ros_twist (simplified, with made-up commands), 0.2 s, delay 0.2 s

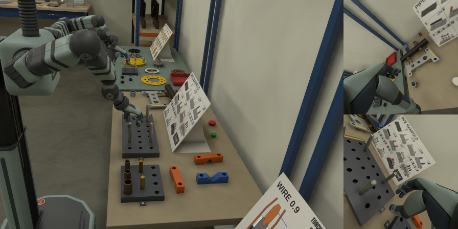R 461 -138 165, 2 1 -100, 97 24 2, 27, tips 13 19 104, 20 59 106, 5 59 105, -8 34 55. L 411 429 252, 0 0 -100, -91 -42 0, 81, tips 13 10 103, 18 -89 104, 3 -89 105, -11 -90 102. Base. Camera 400 -1251 808, 18 87 -46, 98 -16 8

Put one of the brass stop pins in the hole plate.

right_twist: {linear: {x: 0.036, y: -0.219, z: -0.041}, angular: {x: -0.03, y: 0.01, z: 0.00}}
right_gripper: {position: 0.027}
right_thumb: {thumb_x: 0.000, thumb_y: 0.000, thumb_z: 0.000}
right_index: {index_x: 0.000, index_y: 0.000, index_z: 0.000}
right_middle: {middle_x: 0.000, middle_y: 0.000, middle_z: 0.000}
right_ring: {ring_x: 0.000, ring_y: 0.000, ring_z: 0.000}
left_twist: {linear: {x: 0.000, y: 0.002, z: -0.001}, angular: {x: 0.00, y: 0.00, z: 0.00}}
left_gripper: {position: 0.081}
left_thumb: {thumb_x: 0.000, thumb_y: 0.000, thumb_z: 0.000}
left_index: {index_x: 0.000, index_y: 0.000, index_z: 0.000}
left_middle: {middle_x: 0.000, middle_y: 0.000, middle_z: 0.000}
left_ring: {ring_x: 0.000, ring_y: 0.000, ring_z: 0.000}
cmd_vel: {linear: {x: 0.000, y: 0.000}, angular: {z: 0.00}}
